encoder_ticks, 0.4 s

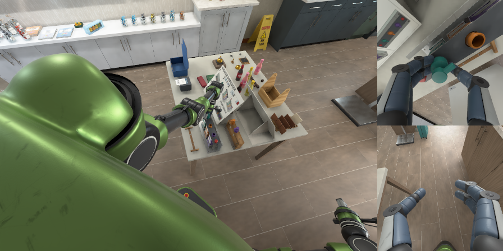R joints 41 -6 114 45 -66 68, 513 -494 307, 59 -49 -65, -64 -77 0, 57, tips 0 -38 146, 12 37 146, -12 36 146. L joints 10 44 31 0 -115 0, 614 317 169, 1 0 -100, -98 -18 -1, 23, tips 0 21 145, 12 -20 146, -12 -19 146. Torso joints 818. Base. Camera 84 44 1008, 39 33 -86, 65 -76 0
2509,1978,3344,2562,1294,2819,57,0,-38,146,12,37,146,-12,36,146,2165,2552,2398,2051,744,2048,23,0,21,145,12,-20,146,-12,-19,146,818,0,0,2048

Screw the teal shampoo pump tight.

2510,1978,3344,2562,1293,2819,58,0,-38,146,12,37,146,-12,37,146,2097,2450,2584,1689,827,1439,8,0,10,141,12,-11,144,-12,-13,144,818,0,0,2048
